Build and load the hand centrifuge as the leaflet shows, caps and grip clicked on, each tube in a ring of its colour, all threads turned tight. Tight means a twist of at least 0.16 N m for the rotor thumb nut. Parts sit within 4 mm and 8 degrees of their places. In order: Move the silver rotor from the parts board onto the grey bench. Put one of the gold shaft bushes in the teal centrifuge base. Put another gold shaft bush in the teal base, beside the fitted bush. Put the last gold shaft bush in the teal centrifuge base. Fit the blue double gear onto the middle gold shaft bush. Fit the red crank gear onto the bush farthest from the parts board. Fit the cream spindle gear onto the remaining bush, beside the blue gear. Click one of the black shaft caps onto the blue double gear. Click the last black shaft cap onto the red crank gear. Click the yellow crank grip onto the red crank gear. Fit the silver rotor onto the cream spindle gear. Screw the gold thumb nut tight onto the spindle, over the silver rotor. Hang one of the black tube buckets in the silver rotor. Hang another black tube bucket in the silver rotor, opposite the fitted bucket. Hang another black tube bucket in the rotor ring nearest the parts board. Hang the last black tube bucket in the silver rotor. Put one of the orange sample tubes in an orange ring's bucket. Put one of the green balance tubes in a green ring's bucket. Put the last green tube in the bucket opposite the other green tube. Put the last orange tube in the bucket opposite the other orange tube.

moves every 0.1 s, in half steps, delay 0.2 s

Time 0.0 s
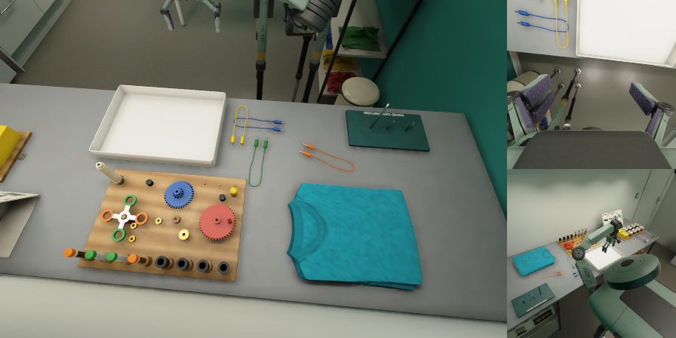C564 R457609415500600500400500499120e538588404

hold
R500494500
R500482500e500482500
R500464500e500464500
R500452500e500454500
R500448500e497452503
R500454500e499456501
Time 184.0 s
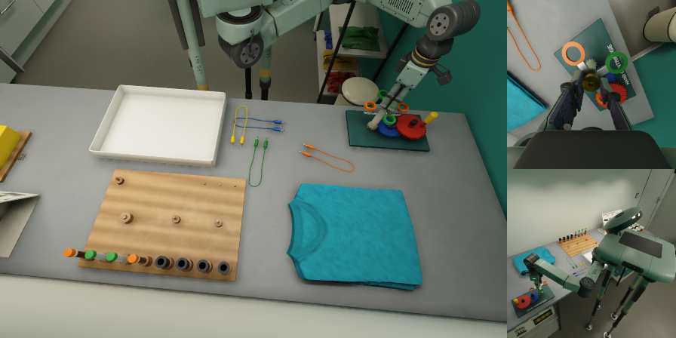C564 R608643378500600500578500563027e568600457

R497502497499624501500e503508500
R497502497499624501500e499494499
R499502499500624500500
R499502499500624500500e503504497
R499502499501620501500e499492499
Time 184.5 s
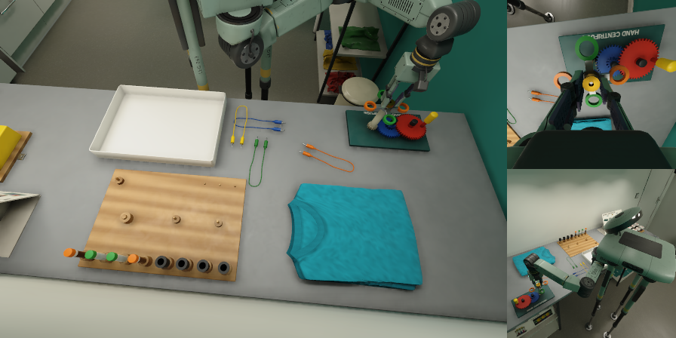C564 R608643378500600500591500459027e568600457

R499502499499622501500
R499502499499622501500e504512498
R500502497500622500500e500496497
R500502497500620500500
R500502497500622500500
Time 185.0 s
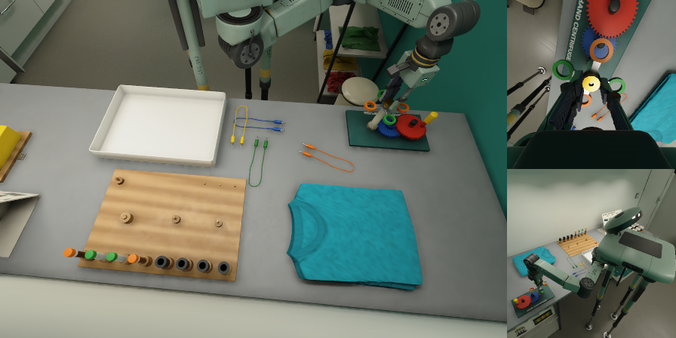C564 R607643378500600500504500400027e568600457

R500502497500620500500
R500502497500610500500
R500502497500570500500
R500502497500526500500
hold
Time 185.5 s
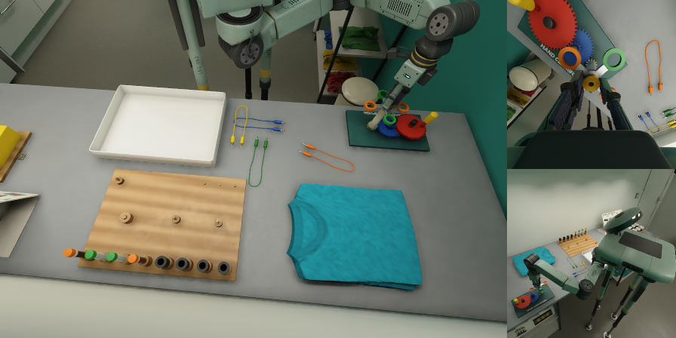C564 R607643378500600500420500440027e569605456

hold
R500500500
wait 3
R500502497500500500511e499492499
R500502494500492500500e494478500
R500504494499450501500e489466503
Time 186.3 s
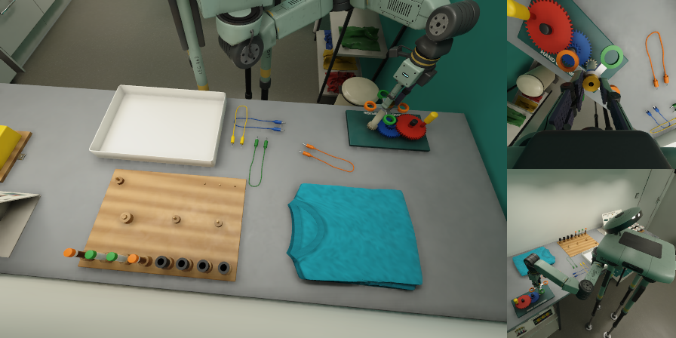C564 R607643378500600500419500442027e569604457

R501502499500406500500
R501500501500384500500
R500498500500380500500
R500498500500380500500
R500500500500380500500e493480499
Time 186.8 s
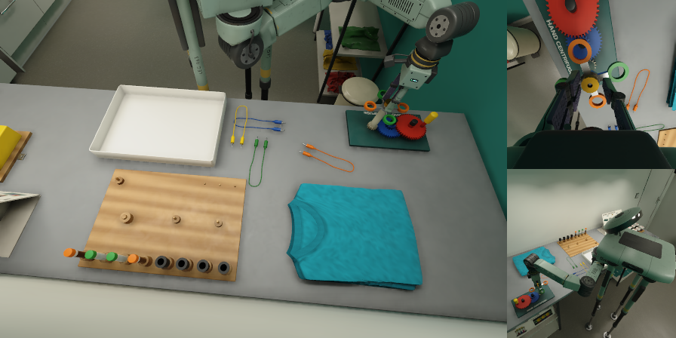C564 R607643377500600500484500401038e567596457

R500500500500382500500
R501500501500382500500
R500500503500382500500e491476498
R500500500500380500500e501504501
R500500500500380500500e504510501
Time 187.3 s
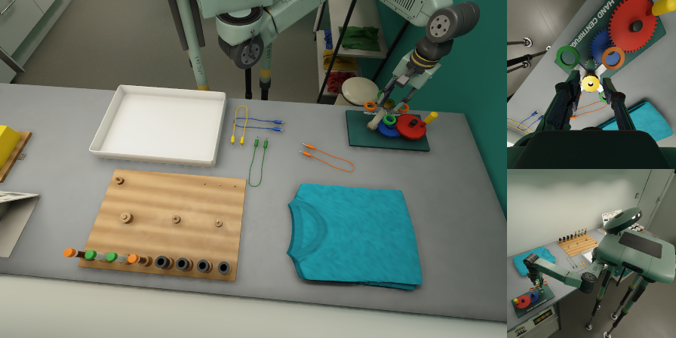C564 R608643378500600500581500442038e564590456

R500500500500380500500e503506500
R500500500500382500500e500498500
R500500500500380500500e499496499
R500500500500380500500e500502500
R499500501501378501500
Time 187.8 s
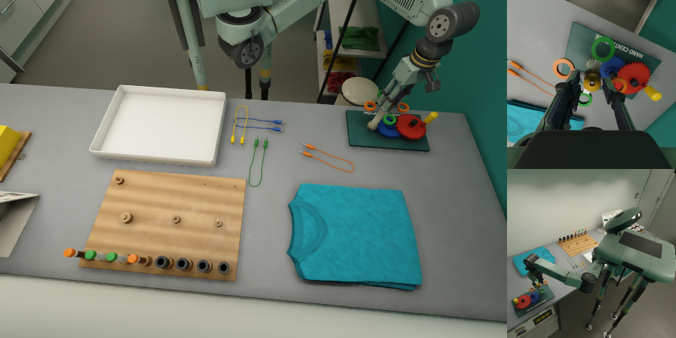C564 R607643377500600500589500546038e565591457

R499500501501382501500e503504500
R500500500500380500500
R500502500500382500500e501506501
R500498500501382499500e500502500
R500500500500378500500e501502499
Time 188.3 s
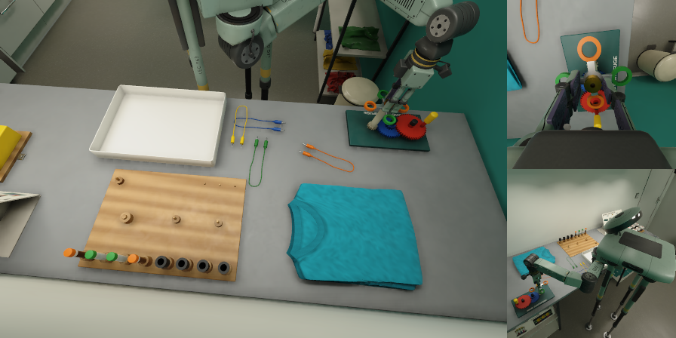C564 R607643378500600500498500600038e564591457

R500500500500380500500e501500499
R500500500501380501500e499496499
R500500500501382501500e501502499
R500500500500378500500
R500500500500388500472e497494500
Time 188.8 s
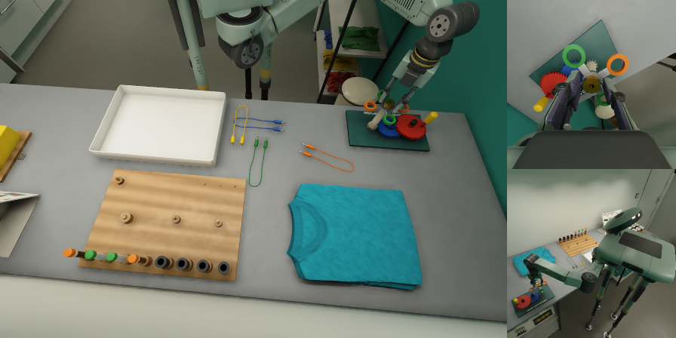C564 R607643378499600500410499543038e564591456

R500500500500428500500
R499500499500474500500
R500500500
hold
hold
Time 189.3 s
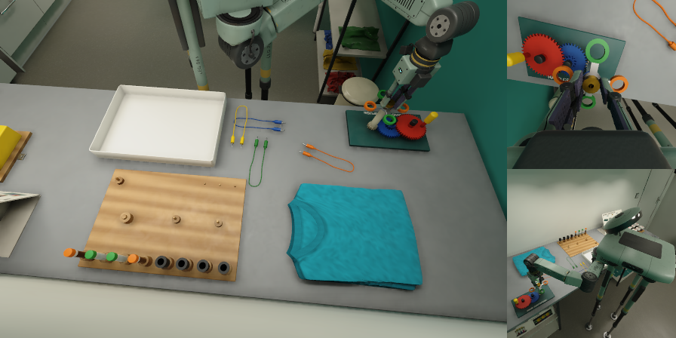C564 R607643378500600500401500490028e564589456

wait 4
R500498500
hold
hold
R499496501500550500500
R499496501500598500500e512532505
R499496501500616500500
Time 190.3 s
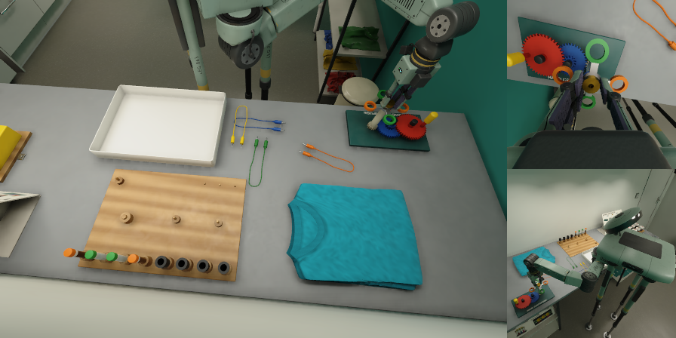C564 R607643378500600500400500494028e564590457

R500496500500620500500
R501496501500620500500
R501496501500618500500
R501496499500620500500
R501496499500618500500e501500499
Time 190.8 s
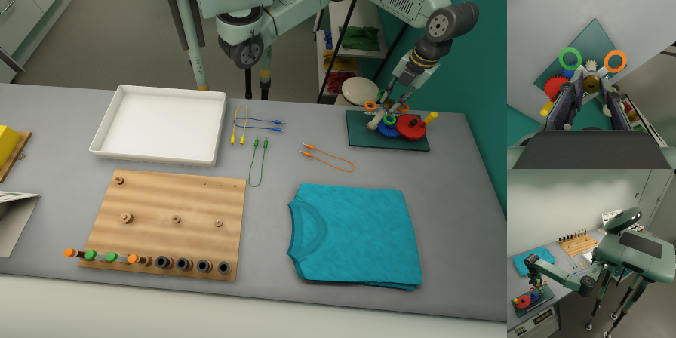C564 R607643378500600500459500591028e567599457

R501496499500622500500
R501496499499622499500e501500499
R503496497499620499500e497492500
R501496496500620500500
R501496496500620500500e500498497
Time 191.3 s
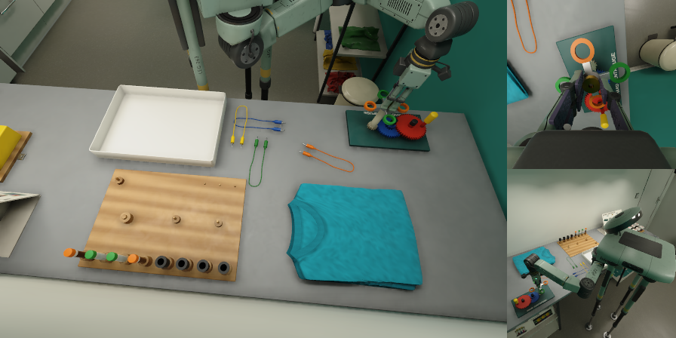C564 R607643378500600500562500578028e568600457

R500496497499618501500e497490500
R498496496497620500500
R498496496499620499500e500498500
R498496496500620500500e497494500
R497496497500620500500
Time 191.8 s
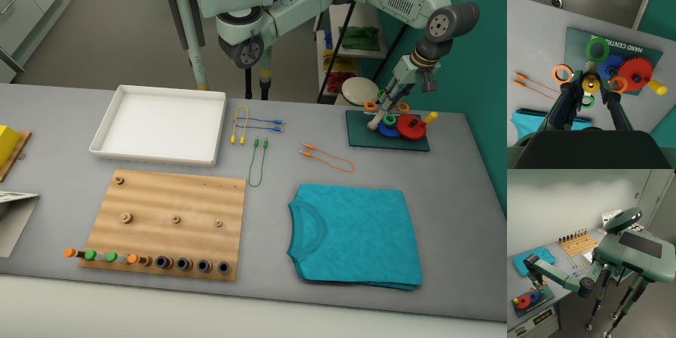C564 R608643378500600500598500480027e568600457

R497496497499620501500e499494499
R497496497499620501500e499490499
R497496497500622500500
R496496499500620500500e501502499
R496496499499620501500e499494499
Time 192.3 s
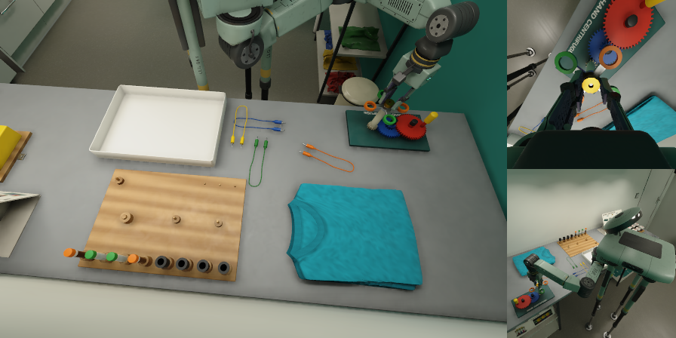C564 R608643378500600500536500407027e568601457

R496496499501618501500
R497496500501618501500
R497496500500612500500
R497496500500572500500
R497496500500526500500
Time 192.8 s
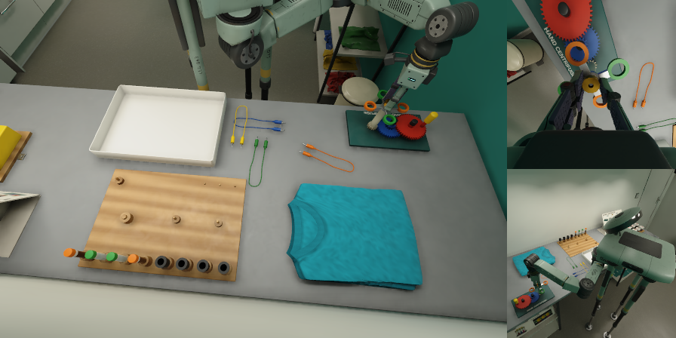C564 R608643378500600500433500426027e569604457

hold
hold
R499496501501498501510
R499496501500490503500
R500498500500450503500
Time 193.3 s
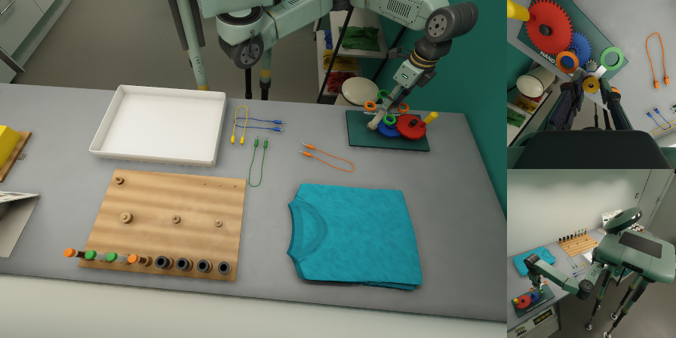C564 R607643378501600500419500442028e569604457

R500502500501408501500
R500500500501386499500e490468502
R500500500501382499500
R500500500500382500500
R500500500500378500500
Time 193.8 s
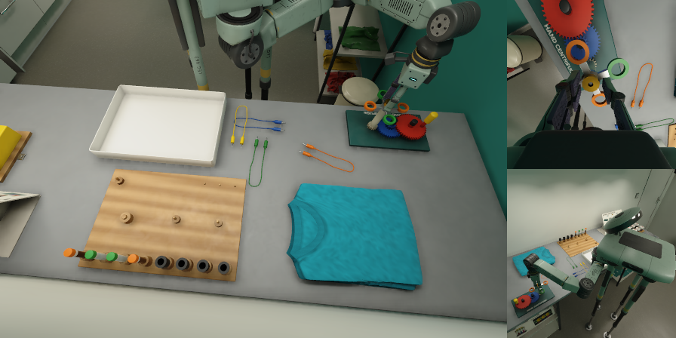C564 R607643378500600500474500404038e567599457

R500498500500380500500
R500500500500382500500
R500500500500380500500
R500500500501380499500e496488499
R500500500501380499500
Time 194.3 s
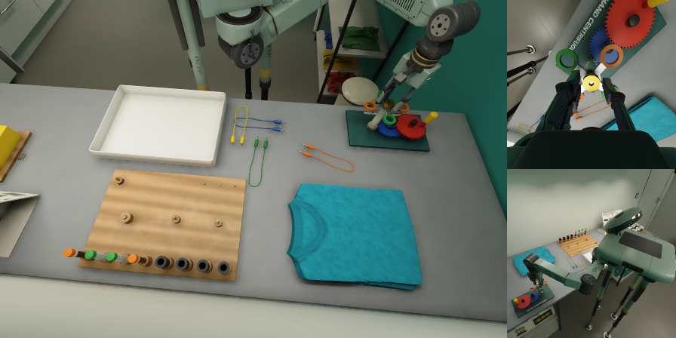C564 R607643378499600500582501442038e565591457

R500500500500380500500e500502500
R501498501500380500500e499500501
R500500500500378500500e501504501
R500500500501380499500e500500500
R500502500500380500500e500500500
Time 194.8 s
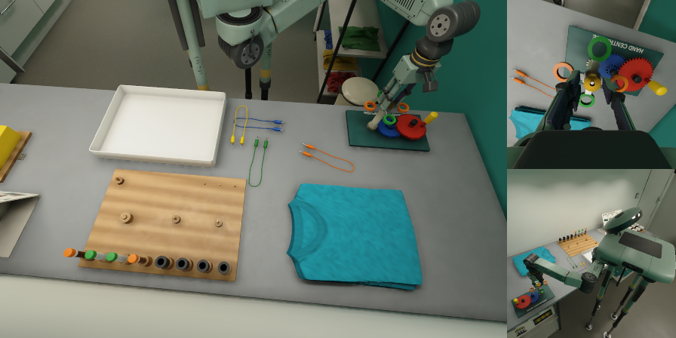C564 R607643378499600500588500547038e564590457

R500500500500380500500e500502500
R500498500500378500500
R500500500501380499500e503502497
R499500501503382500500
R500502500500380500500e503506500
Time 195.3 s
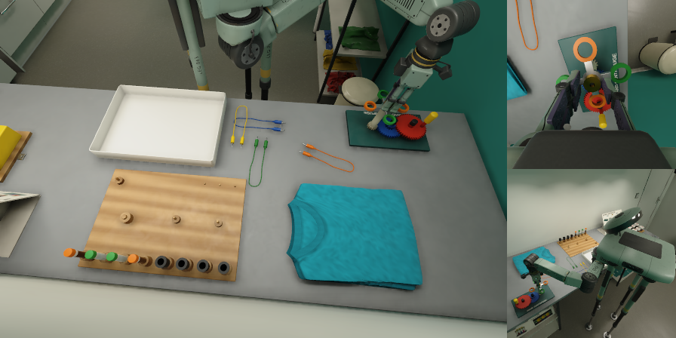C564 R607643378500600500508500600038e564590457

R500500500500382500500e501504501
R500500500500380500500e501504501
R500498500500378500500e500500500
R500500500500380500500e497494500
R500500500500388500472e503504500
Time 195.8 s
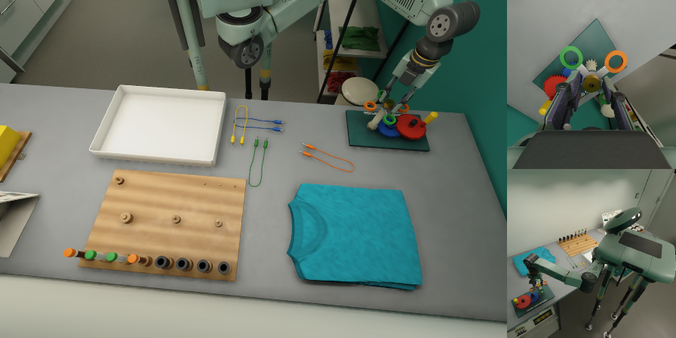C564 R607643378500600500415499552038e564590457

R500500500500430500500
R499502499500476500500
R500500500
hold
hold
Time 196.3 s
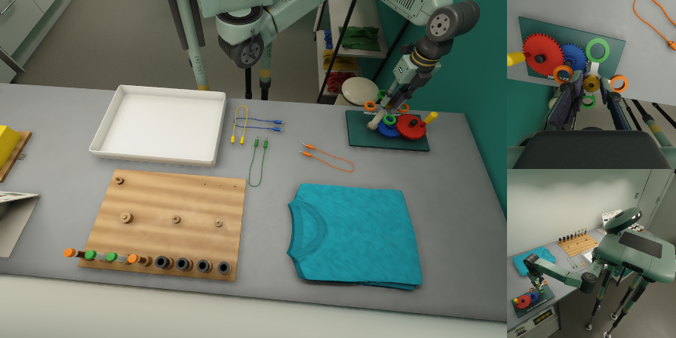C564 R608643378500600500401500489028e564591457

hold
hold
R499500501501550501500
R499502501500598500500e513532501
R499502501500618500500
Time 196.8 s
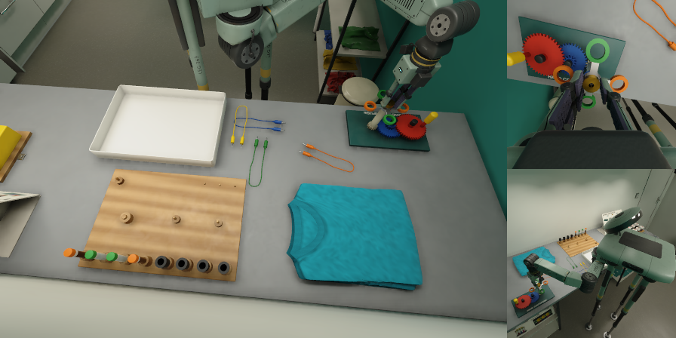C564 R608643378500600500400500494027e565592457

R499502501500622500500
R499502501500622500500
R500502500500620500500
R500502500500620500500e501504499
R500502500500620500500
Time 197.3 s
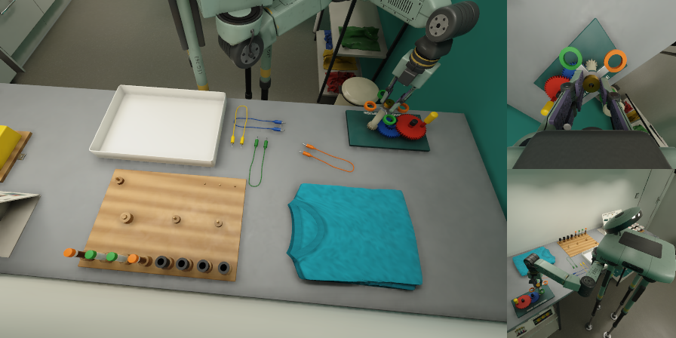C564 R607643378500600500448500585027e568600457

R500502500500620500500
R501502499501622501500e500500500
R501502499501620501500e499492499
R501502499500620500500
R500502497499618501500e499494499
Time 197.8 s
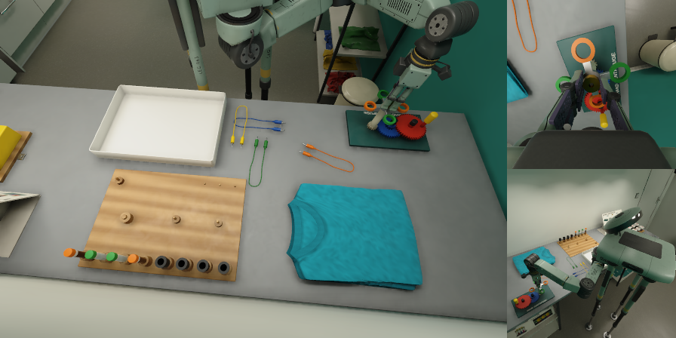C564 R607643378500600501553499585027e568600457

R500502497499620501500
R500502497500618500500e504510498
R500502497501622501500e500494497
R498502496500620503500
R497502497500620503500e501504499
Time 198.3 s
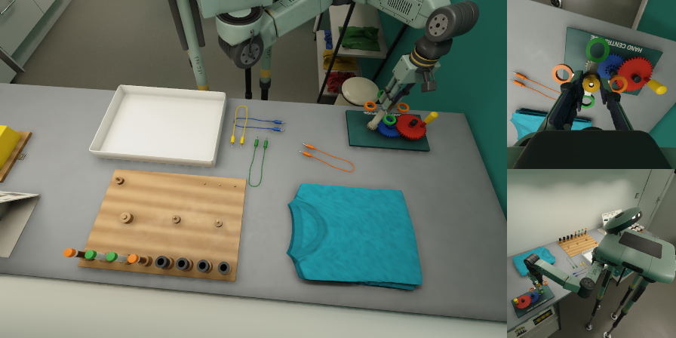C564 R608643378500600501600500491027e568600457

R497502497500622503500e499494499
R497502497500620503500
R497502497500620503500e506512497
R497502497500618503500e499494499
R496502499501622501500
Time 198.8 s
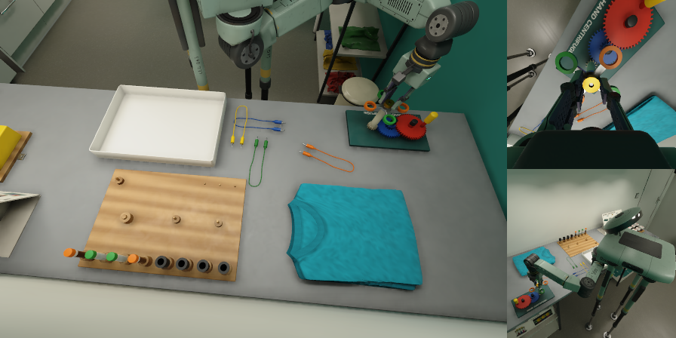C564 R608643378501600500537500407027e568601457

R496502499501620501500
R496502499501622501500
R496502499501612501511
R497502500501572501500
hold
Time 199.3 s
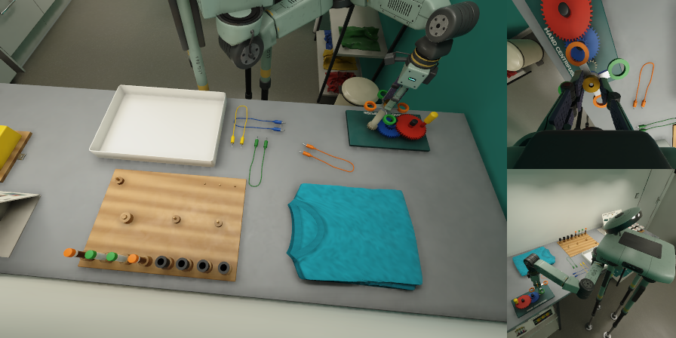C564 R608643378500600500434500425027e569604456

hold
R500500500500492500500
R500500500500456500500
R500500500500418500500e493476502
R500498500500398500500
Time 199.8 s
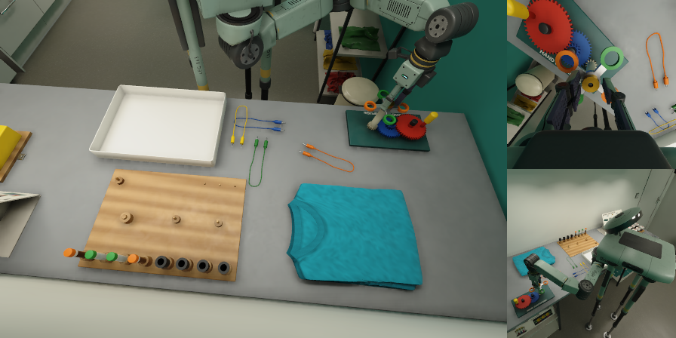C564 R607644378500600500423500437038e569605456

R500498500500394500500
R500500500500394500500
R500500500500392500500
R500500500500392500500
R500500500501394499500
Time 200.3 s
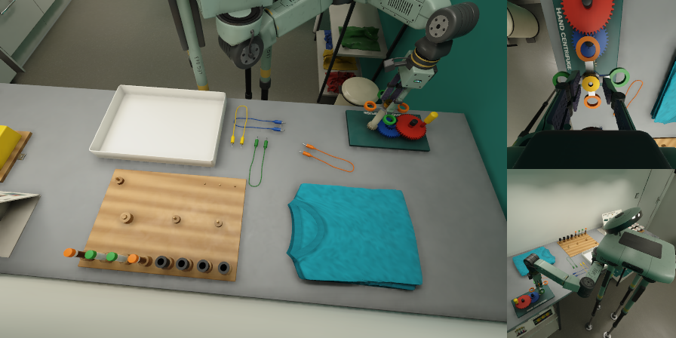C564 R607643378500600501505501400038e567598457

R500500500501396499500
R500500500499394499500
R501500501499392499500
R500500500500396500500e497494500
R500498500500396500500
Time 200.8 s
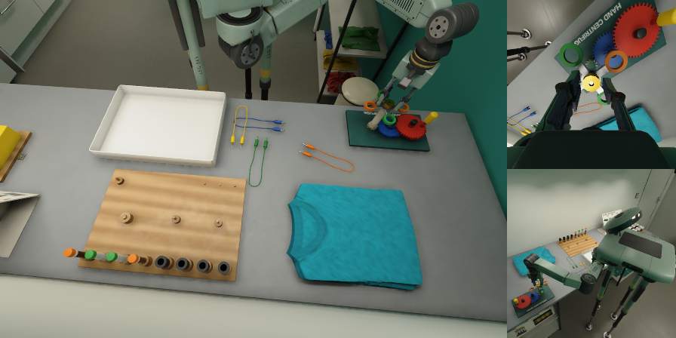C564 R607644378500600500586500450038e564591457

R500500500500394500500e501502501
R500500503501394499500e503504500
R500502500500400500472
R500500500500436500500
R500498500500478500500
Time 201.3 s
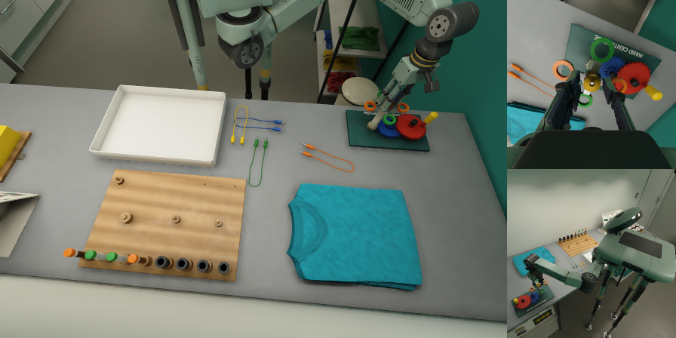C564 R607644378500600500586500551038e564590457

R500500500
hold
hold
hold
hold
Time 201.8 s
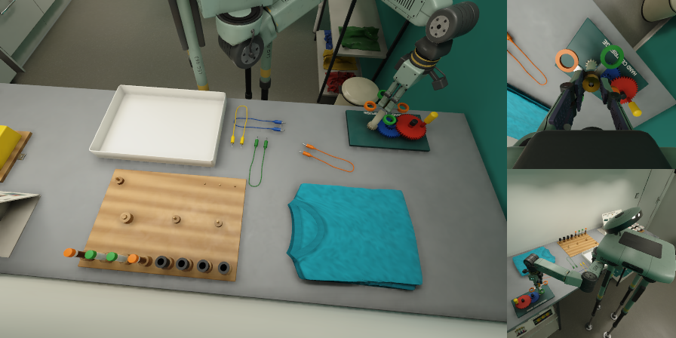C564 R608643378500600501581500559028e564589457

R499500499500542500500
R498502496497584500500
R498502496499600501500
R498502496499602501500
R498502496499604501500
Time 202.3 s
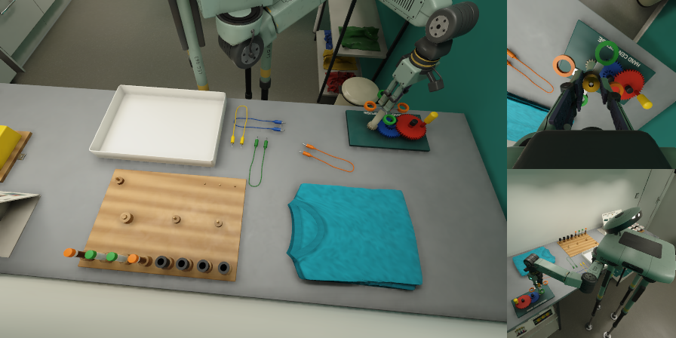C564 R608643378500600500599500516027e565593457

R497502497499598501500
R497502497499580501500
R497502497499560501500
R497502497500550500500
R497502497500548500500
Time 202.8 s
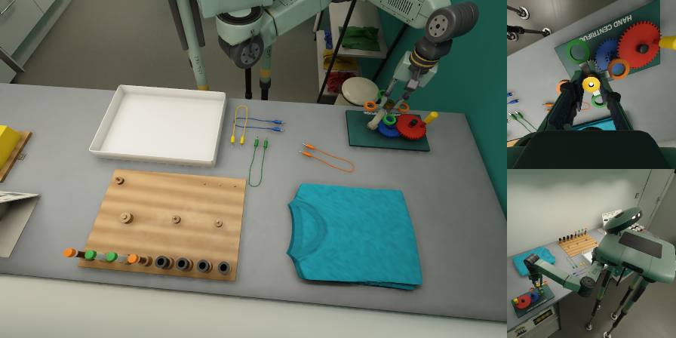C564 R608643378500600500581500442027e567599457

R497502497499548501500
R497502497499550501500
R497500497499550501500e497486497
R497500497500548500500
R497500497500548500500e499494499
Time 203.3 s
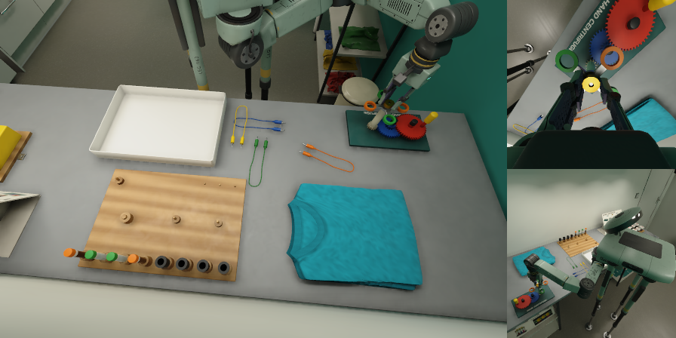C564 R608644378500600500553500415027e568600457

R497500497499548501500
R497500497499536501500
R500500500500488500500
hold
R499500499500488500500
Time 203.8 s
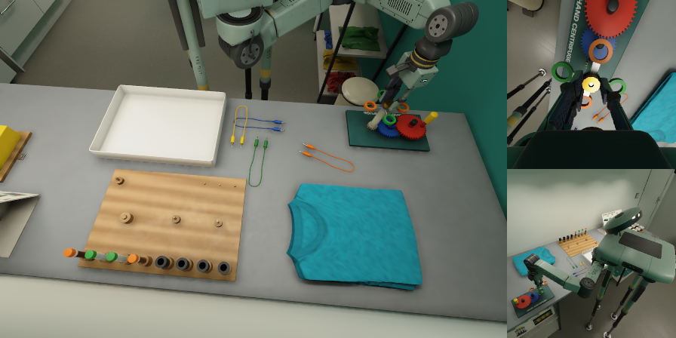C564 R608644378500600500521500402027e568600457

hold
hold
R499500499500508500500
R499500499500516500500
R499500499500514500500
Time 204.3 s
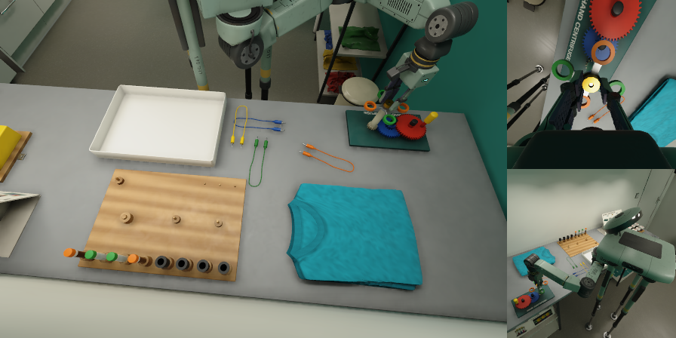C564 R608644378501600500529500404027e567600457

hold
R499500499500504500500
hold
R499500499500502500513
hold
